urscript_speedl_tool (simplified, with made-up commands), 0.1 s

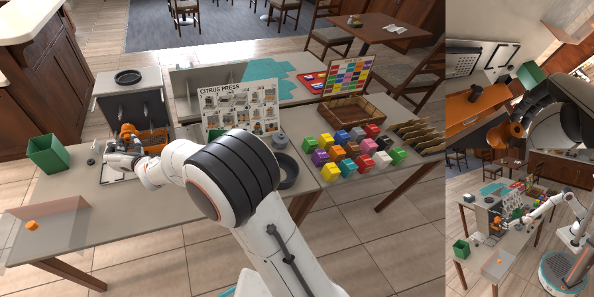R -371 597 586, -28 -1 96, -84 49 -24, 21, tips 22 44 176, 34 86 178, 9 86 177, -15 61 79, -31 59 72. Base. Camera 827, 0 74 67, 100 0 0

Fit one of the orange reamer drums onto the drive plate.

speedl(in_tool([-0.002, 0.001, 0.070, 0.00, 0.00, 0.00]), a=5)
rq_move(243)
set_thumb([0.000, 0.000, 0.000])
set_index([0.000, 0.000, 0.000])
set_middle([0.000, 0.000, 0.000])
set_ring([0.000, 0.000, 0.000])
set_little([0.000, 0.000, 0.000])
set_base([0.000, 0.000, 0.00])
